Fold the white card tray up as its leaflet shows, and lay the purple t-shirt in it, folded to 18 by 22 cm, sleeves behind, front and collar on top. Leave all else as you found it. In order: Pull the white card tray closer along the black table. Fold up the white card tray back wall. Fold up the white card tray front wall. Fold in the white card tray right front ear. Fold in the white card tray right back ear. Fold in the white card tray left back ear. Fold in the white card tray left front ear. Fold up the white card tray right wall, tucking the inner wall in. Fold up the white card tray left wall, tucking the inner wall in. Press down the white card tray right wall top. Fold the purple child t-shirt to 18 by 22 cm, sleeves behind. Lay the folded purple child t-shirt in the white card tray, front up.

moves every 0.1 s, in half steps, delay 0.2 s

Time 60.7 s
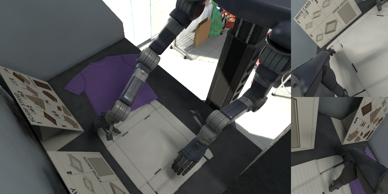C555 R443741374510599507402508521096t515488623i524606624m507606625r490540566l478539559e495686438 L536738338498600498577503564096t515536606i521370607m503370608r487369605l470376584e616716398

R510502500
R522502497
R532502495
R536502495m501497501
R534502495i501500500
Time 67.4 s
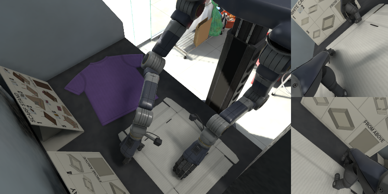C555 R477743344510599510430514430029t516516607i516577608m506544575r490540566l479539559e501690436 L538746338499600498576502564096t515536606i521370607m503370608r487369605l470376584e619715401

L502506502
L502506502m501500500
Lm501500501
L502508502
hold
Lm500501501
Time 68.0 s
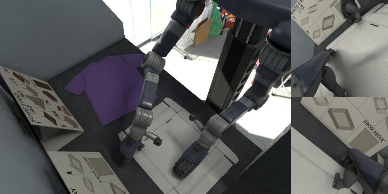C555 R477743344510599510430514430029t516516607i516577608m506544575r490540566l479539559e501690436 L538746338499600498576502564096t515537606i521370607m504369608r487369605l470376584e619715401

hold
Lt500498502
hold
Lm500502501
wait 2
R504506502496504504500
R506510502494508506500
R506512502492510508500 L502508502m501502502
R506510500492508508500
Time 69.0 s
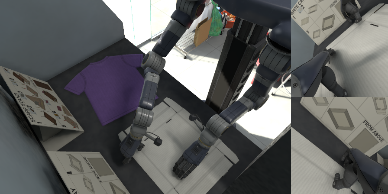C555 R478744344509599508429512430029t516516607i516577608m506544575r490540566l479539559e501691436 L538746338499600498576502564096t515537606i521370607m504369608r487369605l470376584e619715401

R504506502
hold
hold
R502500500 Lm500503502
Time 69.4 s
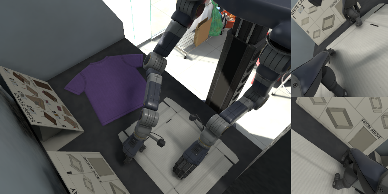C555 R478746344505600504425506434029t516516607i516577608m506544575r490540566l479539559e503693438 L538746338499600498576502564096t515537606i521370607m504369608r487369605l470376584e619715401

Lt499498502
R500500500
R500502502
Lm500503501
hold
R502502502i500501500
hold
Lm500503502
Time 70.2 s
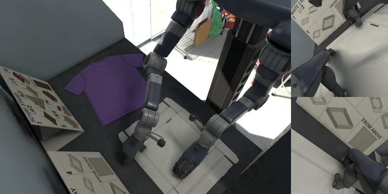C555 R478746344505600504425506434029t516517607i516577607m506544575r490540566l479539559e503693438 L538746338499600498576502564096t515537606i521370607m504369608r487369605l470376584e619715401

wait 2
R502502502
R504502506
R508502508 Lm500504502
R510502508t499499500
R510502508 Lm501504503
R510500508i500499501
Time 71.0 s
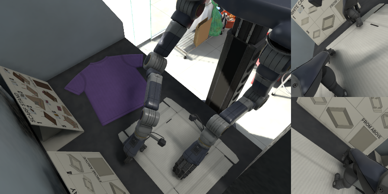C555 R479746344505600504425506434029t516517607i516578607m506544575r490540566l479539559e503694439 L537746338499600498576502564096t515537606i521370607m504369608r487369605l470376584e618715401

R508500510
R508502508t501500500
R510504510i500497500
R510504510 Lm500504502
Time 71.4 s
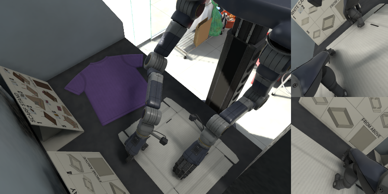C555 R481746346505600503425506434030t515516607i516579608m506544575r490540566l479539559e504695441 L537746338499600498576502564096t515537606i521370607m504369608r487369605l470376584e619715401

R510504510i500494499
Ri501492499
Ri501491499 L502510502502500500500
Ri501490499
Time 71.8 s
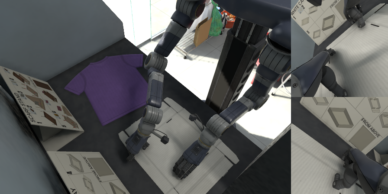C555 R482746347504600503425505434032t516516607i515583608m506544575r490540566l479539559e504696442 L538746338499600498576502564096t515537606i521370607m504370608r487369605l470376584e619715401

L502508502
R506504504500500500500i502489498
Lt501498502
Ri502490497 Lt502498502m500502502
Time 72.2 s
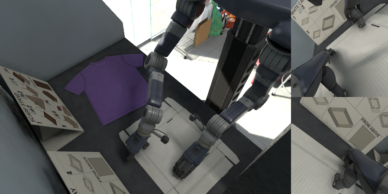C555 R482746347504600503425505434031t516516607i515581608m506544575r490540566l479539559e504696442 L538746338498600498577502564096t514537606i521370607m504370608r487369605l470376584e619715401

hold
Lt503498502
R506500500i501491498
R506496498502500498500 Lt504498502m499501502
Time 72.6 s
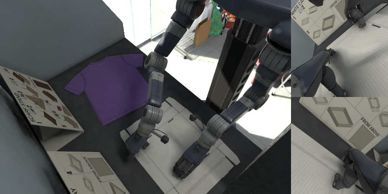C555 R482746347504600503425505434030t516516607i516578608m506544575r490540566l479539559e504697442 L538746338498600498577503564096t513537606i521370607m504371608r487369605l470376584e619715401

R506492500
R506488500502498496500
R506488500504498496500 Lt505498502m499500501
R506486500504500496500 L500508502
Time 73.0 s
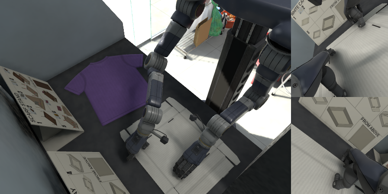C555 R482745347505600504424506435029t516516607i516577608m506544575r490540566l479539559e504696441 L538746338498600498577503564096t513537606i521370607m504371609r487369605l470376584e619715401

R502486500i499504501 Lm499500500
R500486502502500496500i499507502
R502486504506500494500
R502488502i500503500 Lt505498502
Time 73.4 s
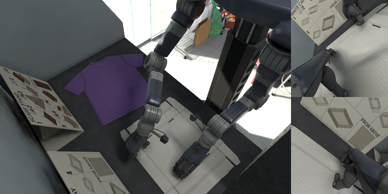C555 R483743347508599506425510435026t516516607i517571606m506544575r490540566l479539559e503695440 L538746338498600498577503564096t514537606i521370607m504370609r487369605l470376584e619715401

R502494500502498498500
Ri500501500 Lm499500501
hold
hold
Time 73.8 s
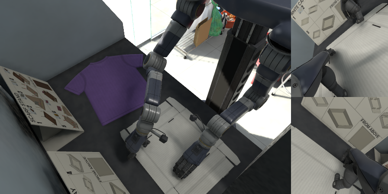C555 R483740347511599509426514435029t516516607i516577607m506544575r490540566l479539559e502693439 L538746338498600498577502564096t515537606i521370607m504370608r487369605l470376584e619715401

hold
Lt504497502
R498500502
Lm499501500
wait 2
L500510504t504498502
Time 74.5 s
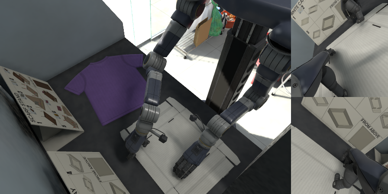C555 R483741347511599509426514434029t516516607i516577608m506544575r490540566l479539559e502693439 L538746338499600498577502564096t515537605i521370607m504369608r487369605l470376584e619715401

L500512504
L500516504
R500500500 Lm500501502
L500518504t504497502
hold
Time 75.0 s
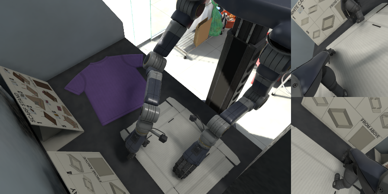C555 R483740348511599509426514434029t516516607i516577608m506544575r490540566l479539559e502693439 L538746338498600498577502564096t515537605i521370607m504369607r487369605l470376584e618715401

hold
Lm500502503
L502520504m500503503
Lt503497502
hold
Lm500504503
hold
R502502494500502502500
R503506484498504502500 Lt502496502m500505503
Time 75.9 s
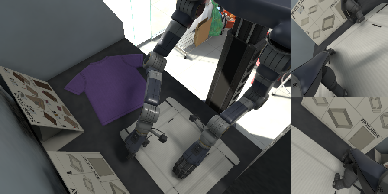C555 R483741347511599509426514434029t516516607i516577608m506544575r490540566l479539559e502693439 L537746338498600498577503564096t516537605i521370607m504368607r487369605l470376584e618715400

R503508478496504504500
R503508476496504504500
R503510478496504504500 Lt501496503
R503514480 Lm500506504
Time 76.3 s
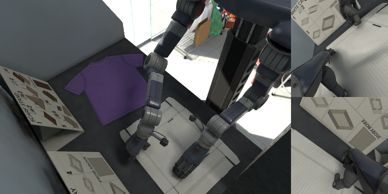C555 R483742344509599507424512436029t516516607i516577608m506544575r490540566l479539559e503692436 L537747338498600498577503564096t516537605i521370607m504368607r487369605l470376584e618715400

R507518484498502502500
R509518484
R506514490
R504508496 Lm499507505
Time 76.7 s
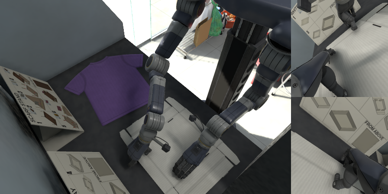C555 R484745339508600505422509438029t516516607i516577608m506544575r490540566l479539559e505691433 L537746338498600498577503564096t516537605i521370607m504368607r487369605l470376584e618715400

hold
Lt500496503
Lm500508504
R504504502i500502502 L504520504
R506504504
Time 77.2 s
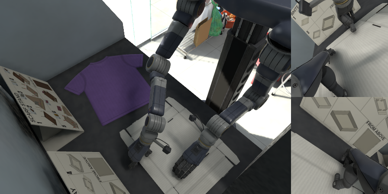C555 R485746338507600505422508438029t516516607i516576606m506544575r490540566l479539559e506690431 L537746338498600498577503564096t515537605i521370607m504368608r487369605l470376584e618715400

R508506506
R510506508i500502502 Lm500508505
R512506508 Lm500509505
R512508508i500499501
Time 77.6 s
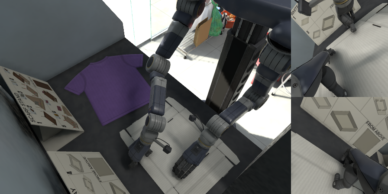C555 R485746339507600504422508438029t516516607i516578607m506544575r490540566l479539559e506691432 L537746338498600498577503564096t515537605i521370607m504368607r487369605l470376584e618715400

R512510510
R512510510i500497500 Lm501509505
R510508510i501496500 Lm501510505
R506508508
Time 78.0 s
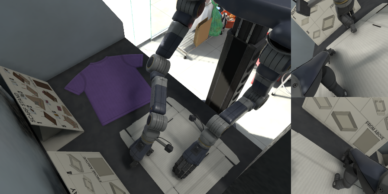C555 R487746339507600504422508438031t516516607i515581608m506544575r490540566l479539559e506692433 L537746338498600498577503564096t515537605i521370607m504368608r487369605l470376584e618715400

Ri501496501
Ri500496501
Ri500496501 Lm500510505
hold
Ri500496500
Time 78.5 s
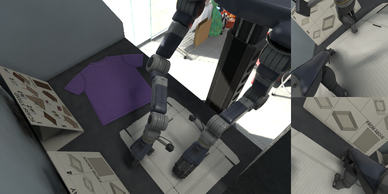C555 R487746340507600504422508438030t516516607i516578608m506544575r490540566l479539559e507693434 L537746338498600498576503564096t515537605i521370607m504369608r487369605l470376584e618715400

R506506508 Lt500495503m500511505
Lm500511506
R506502506
R506500506i501495500
R504498506i501494499
R504494506
